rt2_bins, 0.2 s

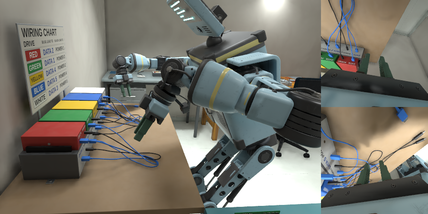R 517 -296 919, -25 43 -87, -86 -52 -1, 28. L 451 391 1003, 49 1 -87, 0 100 1, 28. Base. Camera 458 948 1288, -11 -93 -34, -99 10 5

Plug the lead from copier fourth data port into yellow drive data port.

0 120 98 116 127 128 178 191 128 128 128 128 128 128 191 128 128 128
